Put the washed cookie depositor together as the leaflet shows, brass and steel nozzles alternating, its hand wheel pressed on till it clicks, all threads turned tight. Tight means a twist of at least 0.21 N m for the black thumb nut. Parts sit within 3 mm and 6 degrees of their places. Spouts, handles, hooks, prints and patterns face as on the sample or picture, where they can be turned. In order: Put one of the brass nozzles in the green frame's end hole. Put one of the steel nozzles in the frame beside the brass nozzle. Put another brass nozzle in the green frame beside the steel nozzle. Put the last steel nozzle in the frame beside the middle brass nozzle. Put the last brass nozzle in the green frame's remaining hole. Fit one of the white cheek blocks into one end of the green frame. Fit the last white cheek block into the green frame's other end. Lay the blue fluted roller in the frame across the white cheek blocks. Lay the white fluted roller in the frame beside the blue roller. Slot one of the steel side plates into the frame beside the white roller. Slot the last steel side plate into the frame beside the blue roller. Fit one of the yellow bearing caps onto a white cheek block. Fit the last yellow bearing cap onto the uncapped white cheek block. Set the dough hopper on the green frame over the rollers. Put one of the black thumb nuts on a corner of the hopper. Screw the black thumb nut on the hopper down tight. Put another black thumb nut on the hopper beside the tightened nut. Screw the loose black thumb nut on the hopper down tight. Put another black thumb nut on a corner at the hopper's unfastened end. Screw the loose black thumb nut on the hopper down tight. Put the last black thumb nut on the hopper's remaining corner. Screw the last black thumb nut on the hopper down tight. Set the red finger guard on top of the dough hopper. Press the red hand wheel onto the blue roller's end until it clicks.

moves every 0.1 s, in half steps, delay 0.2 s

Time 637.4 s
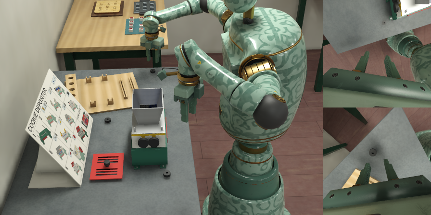C534 R481764749500600500589500454037e551693762 L516702538500600500549500587043e567667491

hold
R499500498500500500500
hold
hold
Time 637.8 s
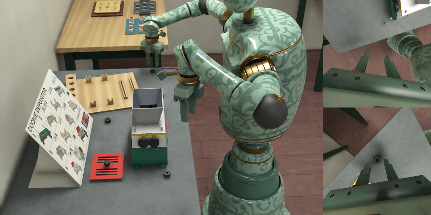C534 R481771752500600500588500452037e550695761 L516702538500600500549500587043e567667491

R499524498500500500513
R498550497
R499552498
R500536500
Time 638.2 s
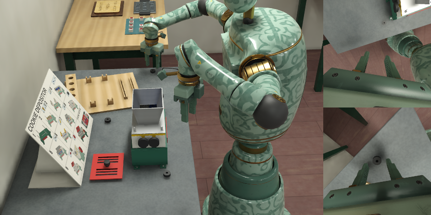C534 R480775751500600500588500452050e550696761 L516702538500600500549500587043e567667491

R502518499
hold
hold
hold
